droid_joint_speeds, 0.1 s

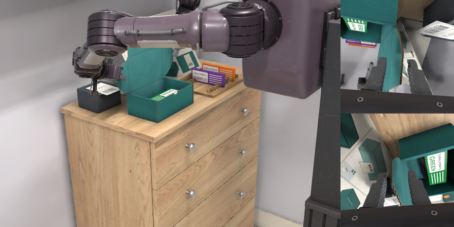R joints 99 32 -119 43 -63 46 34, 667 -291 1118, 10 43 -90, -97 23 0, 32. L joints 89 31 -120 68 2 35 83, 663 17 1108, 22 -86 -47, 97 25 0, 32. Torso joints 888. Base. Camera -451 1144 1647, 57 -72 -40, -79 -61 -2

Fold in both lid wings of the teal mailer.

[-0.01, 0.10, 0.10, 0.17, 0.01, -0.13, 0.04, 0.71, 0.02, 0.04, -0.01, 0.06, -0.01, -0.02, -0.01, 0.71, 0.000, 0.000, 0.000, 0.00]
